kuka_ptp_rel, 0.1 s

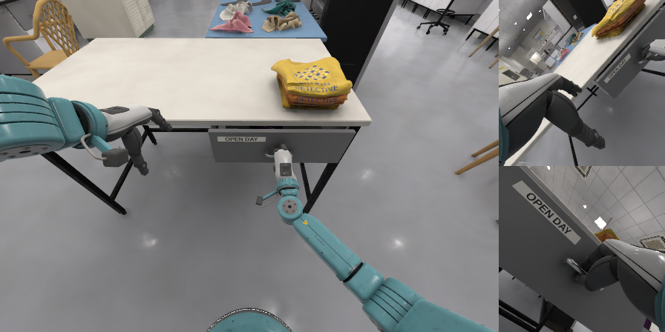R joints 32 10 -40 83 -89 -39 103, 668 -100 684, 86 -1 -50, 50 0 86, 0, tips 13 41 123, 21 46 124, 5 46 121. L joints 92 64 -65 140 51 -80 63, 515 207 874, 17 -3 -99, -97 18 -17, 96, tips 15 12 123, 21 -105 124, 4 -106 125. Torso joints 127. Base. Head 0 52. Camera 230 0 1169, 62 0 -79, 0 -100 0

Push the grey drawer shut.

R: PTP_REL {A1 0.39, A2 -0.12, A3 0.01, A4 -0.53, A5 -0.06, A6 0.10, A7 0.25}
